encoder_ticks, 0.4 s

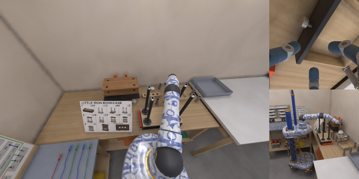R joints 20 74 -13 44 -6 54 65, 645 -352 855, 3 -33 -94, 9 -94 34, 51, tips 0 -33 147, 29 17 146, -29 16 147. Torso joints 583. Base. Head -6 46. Camera 20 143 1609, 70 -7 -72, -10 -100 0
2279,2885,1905,2547,1974,2661,2789,51,0,-33,147,29,17,146,-29,16,147,583,0,0,2048,1983,2568

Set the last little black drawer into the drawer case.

2288,2955,1904,2466,1978,2674,2798,50,0,-33,147,29,17,146,-29,17,146,583,0,0,2048,1982,2568
